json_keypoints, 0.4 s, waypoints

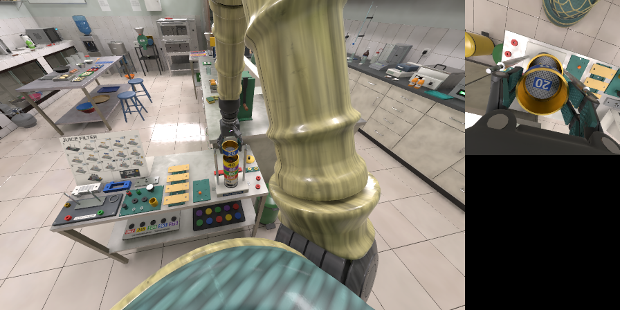R 551 -417 304, -1 0 -100, 50 87 0, 78. Base. Head -41 44. Camera 113 -54 802, 55 -47 -69, -65 -76 0
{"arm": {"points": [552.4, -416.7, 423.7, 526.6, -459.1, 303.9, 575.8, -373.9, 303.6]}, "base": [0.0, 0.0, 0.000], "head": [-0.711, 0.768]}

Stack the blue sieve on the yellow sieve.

{"arm": {"points": [538.8, -408.3, 411.9, 515.5, -446.5, 292.1, 559.9, -369.7, 291.8]}}
